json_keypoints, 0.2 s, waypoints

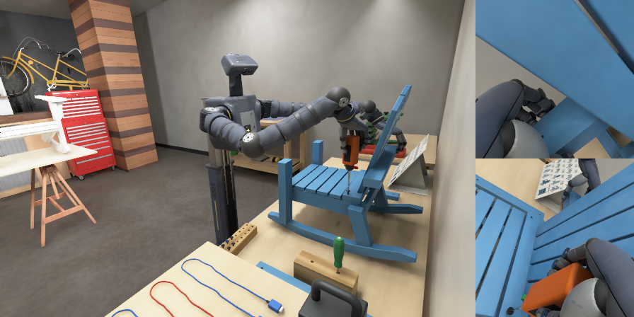R 630 -84 405, 3 -1 -100, 29 96 0, 36, tips 15 21 124, 21 72 125, 4 72 125, -12 72 121, -27 68 109. L 735 237 330, 7 -1 -100, -99 14 -7, 44, tips 15 -18 124, 20 -77 125, 4 -76 125, -13 -74 122, -28 -86 110. Base. Camera 825 -990 664, -60 74 -30, 79 61 -7
{"right": {"points": [626.6, -82.9, 525.0, 621.6, -110.4, 405.0, 637.8, -57.0, 405.0], "thumb": [15.3, 21.1, 123.9], "index": [21.4, 71.9, 125.5], "middle": [3.9, 72.0, 124.9], "ring": [-12.4, 71.9, 121.3], "little": [-27.5, 68.0, 109.3]}, "left": {"points": [726.5, 237.5, 450.2, 703.2, 241.2, 328.3, 766.0, 232.2, 332.6], "thumb": [15.2, -17.5, 124.4], "index": [19.8, -76.7, 125.5], "middle": [4.3, -75.6, 125.3], "ring": [-12.5, -73.8, 121.9], "little": [-27.6, -86.5, 110.1]}, "base": [0.0, 0.0, 0.000]}

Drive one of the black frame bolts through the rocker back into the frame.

{"right": {"points": [627.3, -84.5, 516.8, 623.6, -105.3, 396.9, 635.7, -65.8, 396.8], "thumb": [17.3, 54.1, 112.9], "index": [20.6, 52.0, 120.4], "middle": [4.3, 62.5, 122.4], "ring": [-11.5, 67.6, 120.5], "little": [-27.4, 67.9, 109.2]}, "left": {"points": [725.2, 235.1, 452.7, 710.7, 237.9, 331.2, 758.4, 230.3, 335.0], "thumb": [13.0, -60.4, 108.4], "index": [20.5, -46.2, 115.6], "middle": [4.9, -63.6, 121.4], "ring": [-12.1, -65.3, 120.4], "little": [-27.9, -87.8, 109.4]}}
